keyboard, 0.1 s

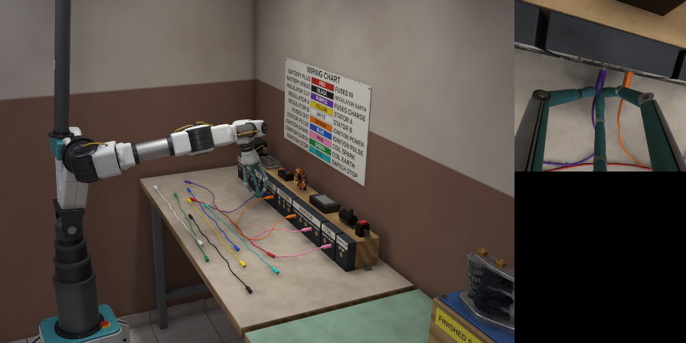R 10 944 2300, 23 97 -1, 10 -3 -99, 2, tips 0 -14 199, 6 1 200, -3 1 200. Base. Camera 997, 0 34 94, 100 0 0

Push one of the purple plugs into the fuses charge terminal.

> d4 w1 z7 thumb 0 2 -1 index -2 -1 -1 middle 2 -1 -1
